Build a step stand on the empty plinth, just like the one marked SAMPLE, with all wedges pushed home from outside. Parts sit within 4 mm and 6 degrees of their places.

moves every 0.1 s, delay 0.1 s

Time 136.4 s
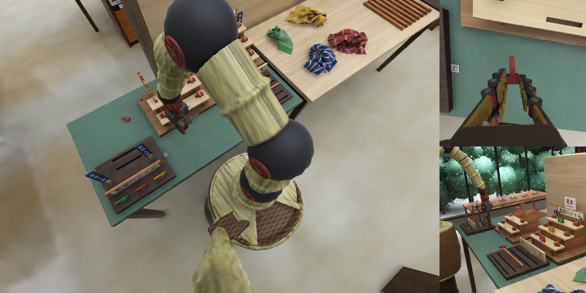C569 R450707354500600500575500566021e490551311

R457475527500545500500
R457474526500545500500
R457475526500545501500
R457476526501545501500
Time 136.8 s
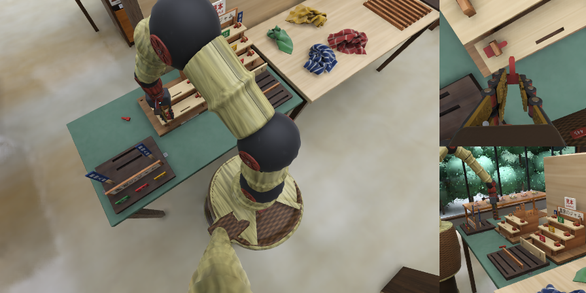C569 R430696366501600499600499501021e482553315

R458479526501545501500
R458481526500545501500
R461488524500542501500
R466496521500537501500
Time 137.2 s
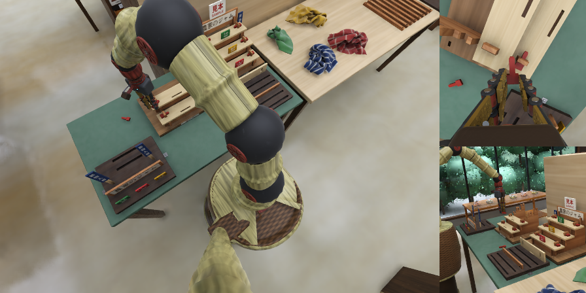C569 R413688376501600499582499443021e474559320

R475509515501527500500
R484518510501518501500
R493522504501509501500
R499518501
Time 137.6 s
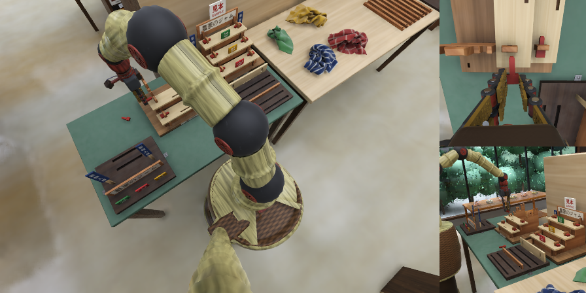C569 R404692382501600499559499419021e469565324

R502509500
hold
hold
R501499499
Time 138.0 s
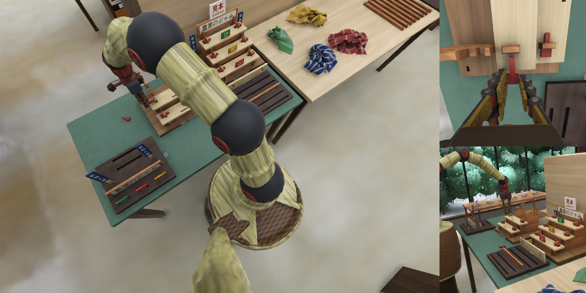C569 R403697382500600500556500417021e468567325

hold
hold
R503500502
R505502503501501501500
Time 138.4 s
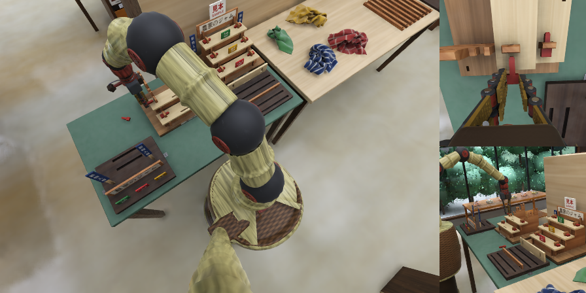C569 R403697382500600500557500418021e468568325

R507502504
R507500503
R505499502
hold
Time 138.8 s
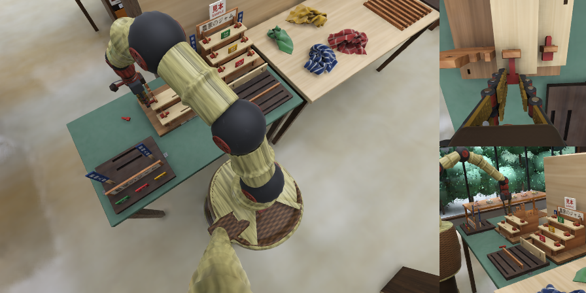C569 R405698384499600501556501417021e468568326

hold
hold
R502499500500500500511
hold
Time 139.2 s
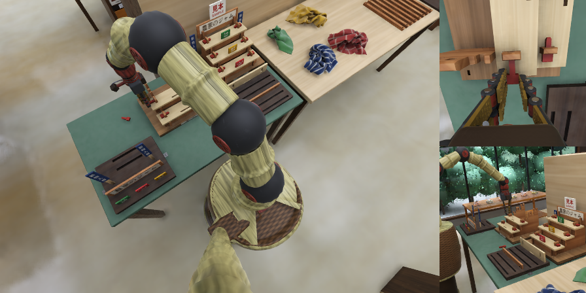C569 R405699384500600501556501417021e468568326

hold
hold
hold
hold
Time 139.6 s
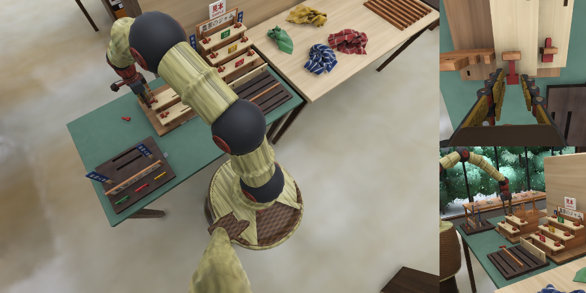C569 R405699384500600501556501417032e468568326

hold
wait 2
R492497493
R484497489499499499500
R481497497
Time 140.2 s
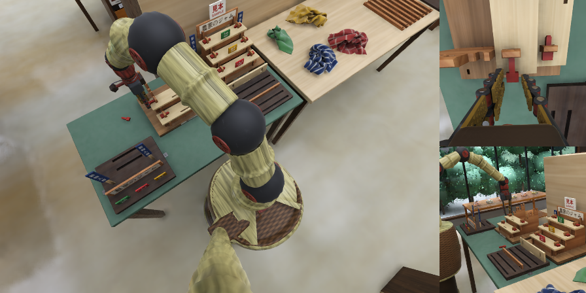C569 R401698382500600500556500417032e466568325

R487498509
R498498515
R507498511
R512498507
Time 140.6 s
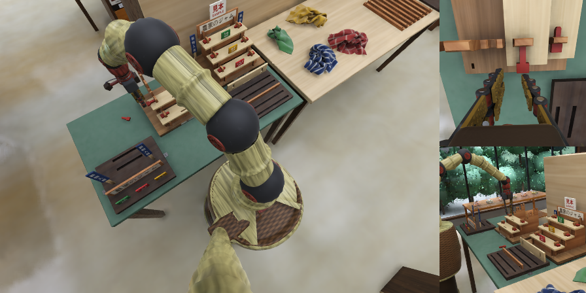C569 R399698385501600499557499418032e465571327

R512497505
R512498507
R511499507
R510499506
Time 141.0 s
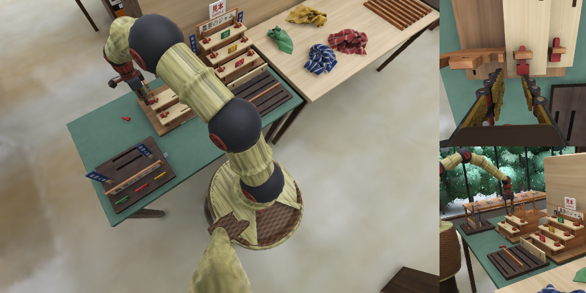C569 R403698389501600500557499418032e467571329

R508498504
R505498502
hold
hold
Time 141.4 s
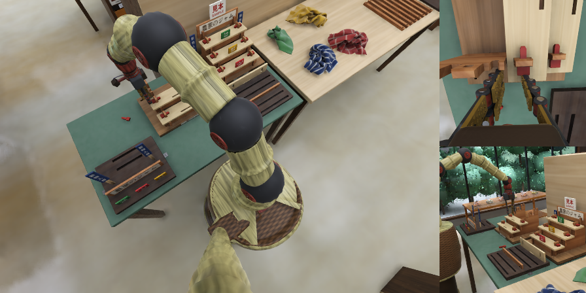C569 R405698390501600500557499418032e468570329

R499490498
R497481497500500500495
R497469497
R502465498
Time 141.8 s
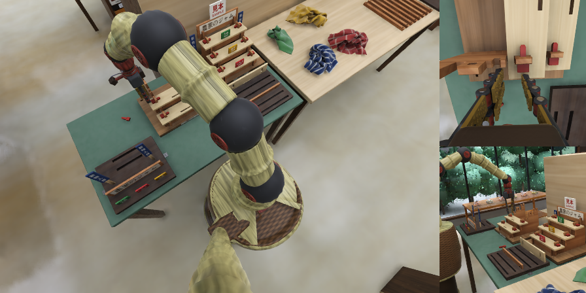C569 R404694389501600500557499418032e468569328

R512470501
R525482504
R542495508
R556502510
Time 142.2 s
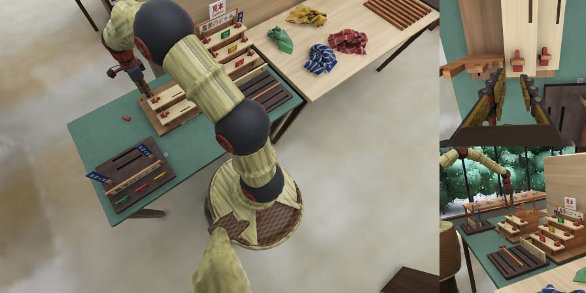C569 R410685390501600500557500418027e473563326

R566507511
R570509511
R571512512
R571513512
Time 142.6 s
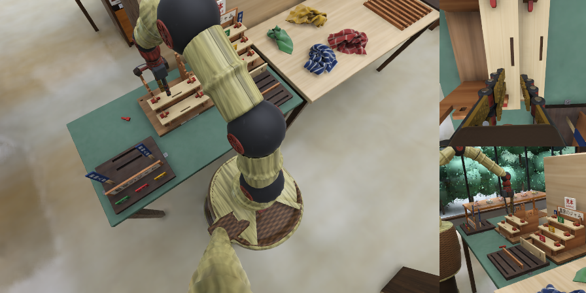C569 R438689395500600500557500418027e488556327

R571514512
R570514512501500500500
R571514512
R571514512
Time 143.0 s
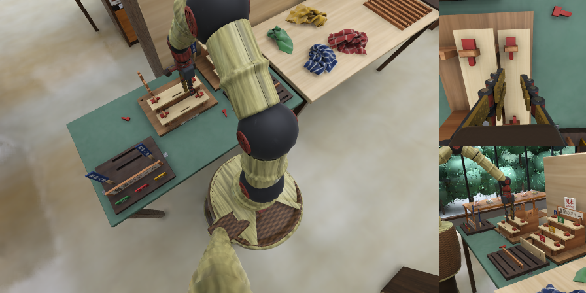C569 R466695399499600500556501417027e500555330

R571514512
R570514512
R570514511
R570514511
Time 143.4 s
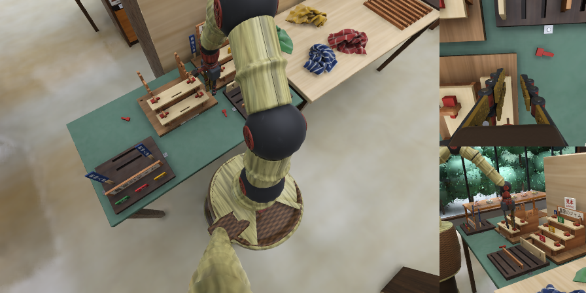C569 R490701403499600500556501417027e509555333

R571514511
R571514512
R570514512
R569514512
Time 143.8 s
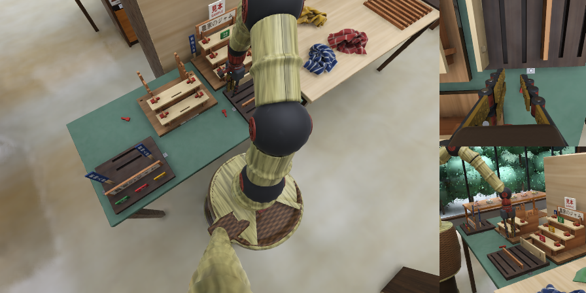C569 R521707408499600500556501417027e525560340

R569514511
R567514511
R560512510
R550510508
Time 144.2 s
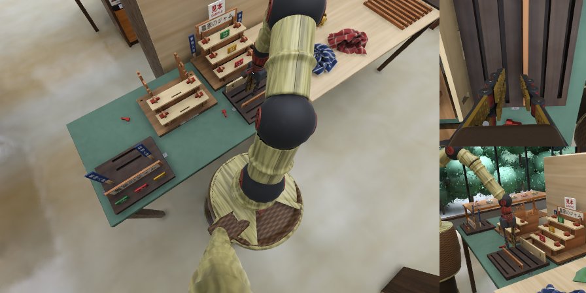C569 R547714413499600500556501417027e538565345

R536506506
R524503504
R511500502
hold
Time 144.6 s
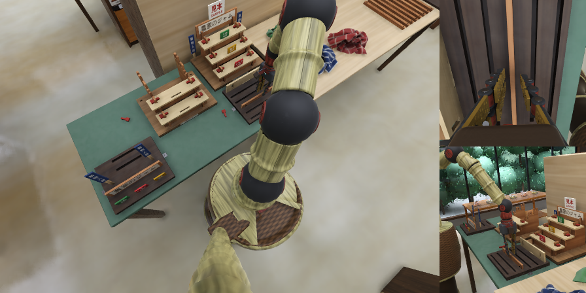C569 R558716414499600500556500417027e543568347

hold
hold
hold
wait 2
R499498498
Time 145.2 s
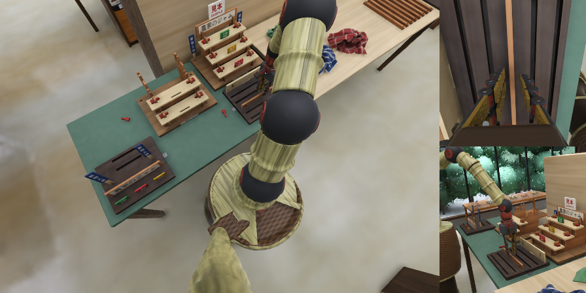C569 R558716415500600500557500417027e543568347

hold
R499498498
hold
hold
R499503499
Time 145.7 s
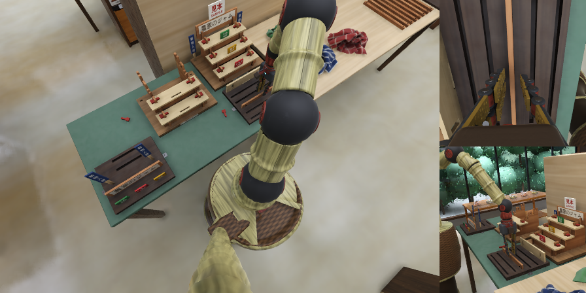C569 R558716414500600500556500417027e543568347

R498508499500501500500
R498513499
R500514499
R500513498
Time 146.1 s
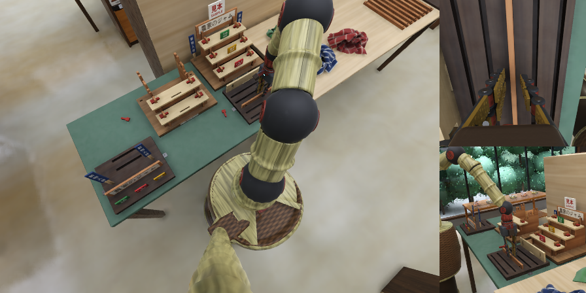C569 R558721415500600500556500417027e544571349

R500509498
R500504499
hold
hold
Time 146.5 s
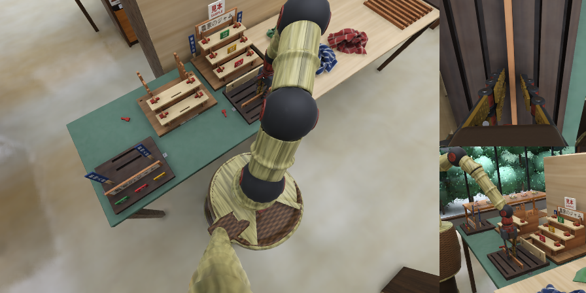C569 R558724415500600500556500417027e544573350

R499498498500500500473
hold
R500498499
hold
R500498499
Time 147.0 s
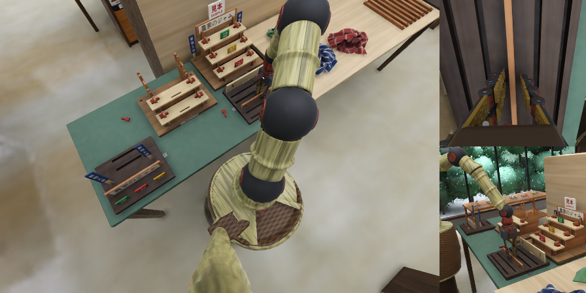C569 R558724414500600500556500417026e544573350

hold
hold
hold
hold
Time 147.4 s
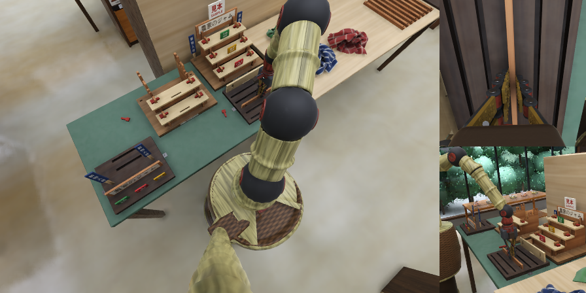C569 R558724415500600500556500417010e544573350

hold
hold
hold
R500489499
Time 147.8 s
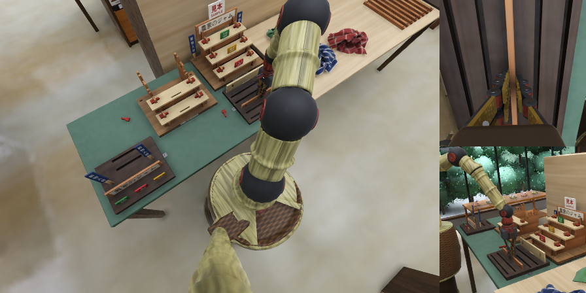C569 R558724415500600500556500417009e544573350

R499479499
R492470499
R481468498
R465467499500500500500
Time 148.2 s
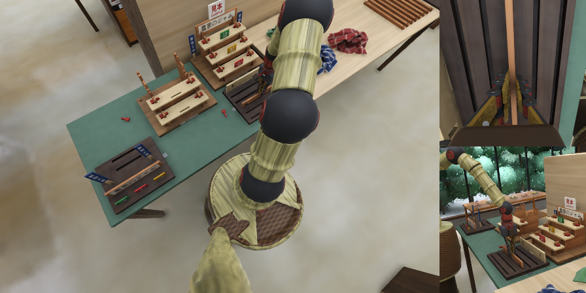C569 R557718414500600500556500417009e543569347

R451468499
R441471498
R437474498
R435476498
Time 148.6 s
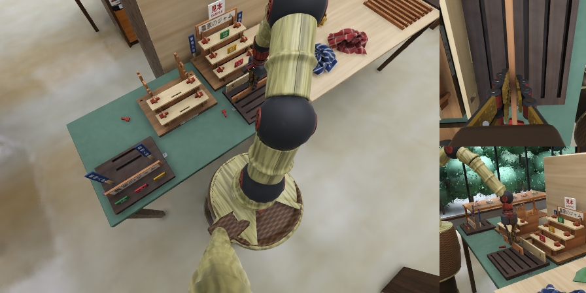C569 R536705415501600500556500417009e530560341

R435477499
R435478499
R434479499
R434479498
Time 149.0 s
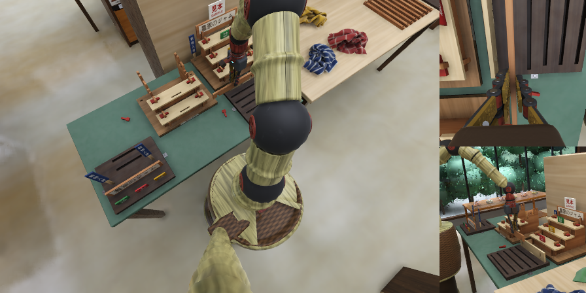C569 R511696415501600500556500417009e518556337

R434479498
R434478498
R434479498
R434479499
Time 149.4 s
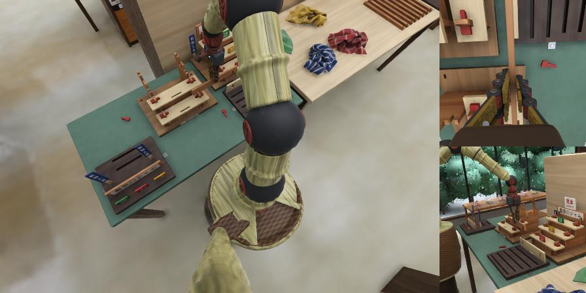C569 R488689415501600500556500417009e510555335

R434479498
R434479498500499501500
R434480499
R436483499
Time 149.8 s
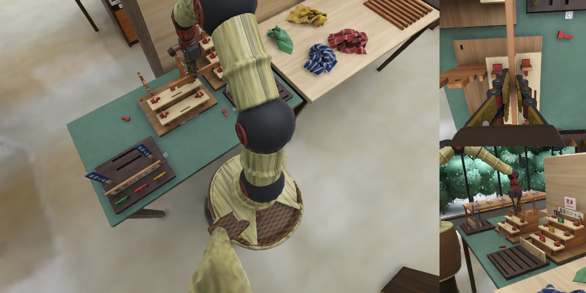C569 R459680414501600500556500417009e496556334

R439485499
R447489499
R458494499
R474505499
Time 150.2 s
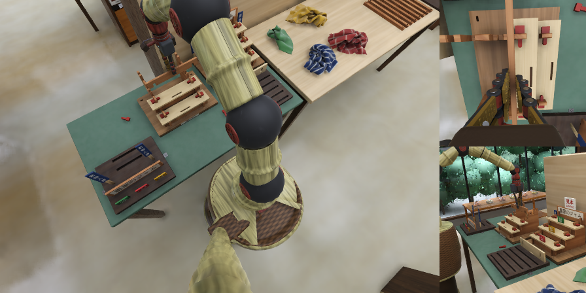C569 R438676415501600500557500418009e488559335

R487515499
R496519499
R500516500
R502508500500500500500
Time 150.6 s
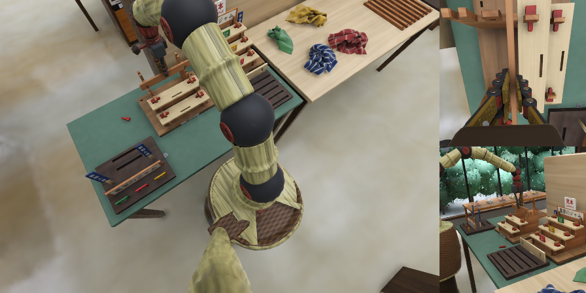C569 R430682414500600500557500418009e483564337

hold
hold
hold
hold
hold
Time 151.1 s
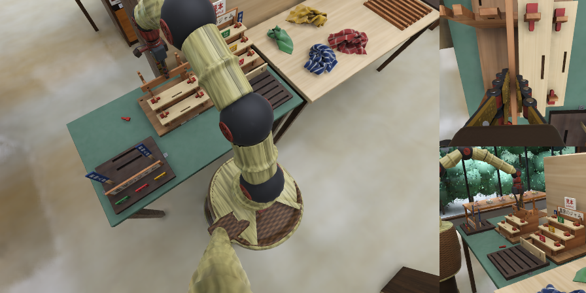C569 R430683414500600500557500418009e483565337

hold
R502499500
R503499501
hold
R502498500
hold
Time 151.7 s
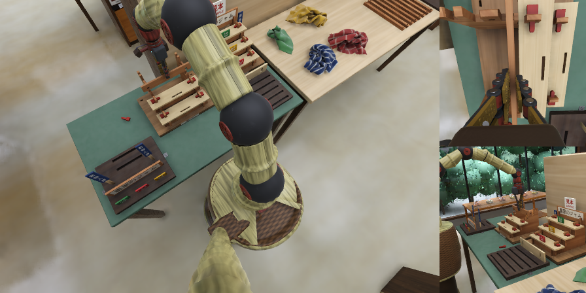C569 R430684415500600500557500418009e483565338

hold
R501501499499500500500
R501505499498500500500
R501511500
R501516500499500500500
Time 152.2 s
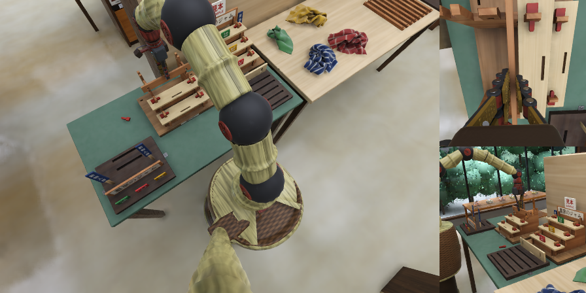C569 R430686415501600498557498418009e482567339

R502518499
R502519499
R502516499
R502514499
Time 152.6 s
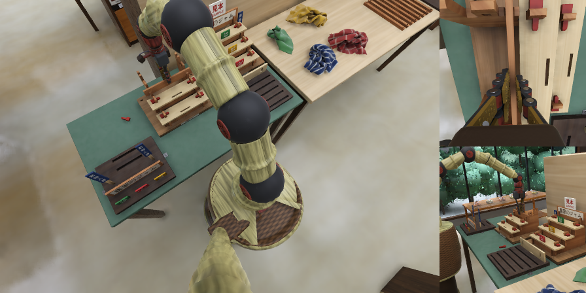C569 R430693415501600498557498418009e481570341

R502507499
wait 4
R501499499500500500518
hold
hold
